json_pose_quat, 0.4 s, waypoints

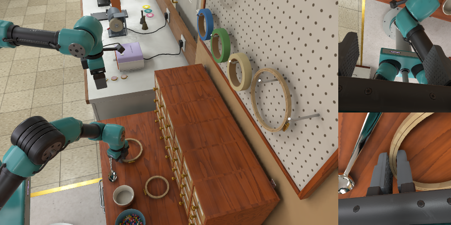R 584 119 18, 0 0 -100, 76 65 0, 11. L 581 210 453, 0 0 -100, 0 -100 0, 94. Camera 580 -591 1072, 23 64 -73, 94 -33 1
{"right": {"position": [0.584, 0.119, 0.018], "rotation": [0.001, -0.420, -0.907, -0.001], "gripper": 0.011}, "left": {"position": [0.581, 0.210, 0.453], "rotation": [0.001, 1.000, 0.000, 0.000], "gripper": 0.094}}

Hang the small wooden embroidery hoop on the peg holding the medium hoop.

{"right": {"position": [0.597, 0.082, 0.158], "rotation": [-0.074, -0.455, -0.885, -0.065], "gripper": 0.000}, "left": {"position": [0.581, 0.209, 0.453]}}
